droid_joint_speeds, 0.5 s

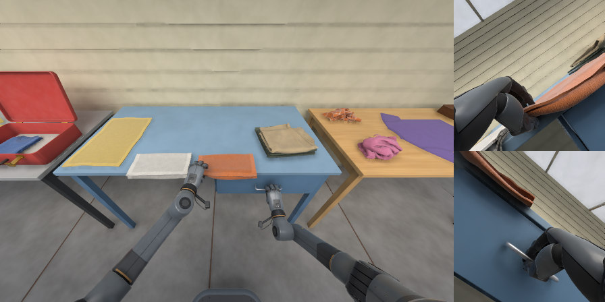R joints 15 29 -48 45 -118 -56 170, 601 -221 696, 88 3 -48, 48 2 88, 0, tips 17 41 122, 24 51 124, 6 49 123, -13 55 120. L joints 1 22 -26 88 -100 -15 123, 612 110 839, 75 -15 -65, -64 11 -76, 21, tips 17 -25 124, 25 -63 124, 6 -61 125, -14 -63 121. Torso joints 658. Base. Head 0 43. Camera 134 0 1418, 73 0 -68, 0 -100 0

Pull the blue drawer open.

[0.00, 0.00, 0.00, 0.00, 0.00, 0.00, 0.00, 1.00, 0.000, 0.000, 0.000, 0.000, 0.000, 0.000, 0.000, 0.000, 0.000, 0.000, 0.000, 0.000, 0.00, 0.03, -0.02, -0.01, -0.02, -0.03, 0.05, 1.00, 0.000, -0.015, 0.001, -0.001, 0.013, 0.000, 0.000, 0.010, -0.001, 0.001, 0.015, 0.000, 0.000, 0.000, 0.000, 0.000, 0.00, 0.00]
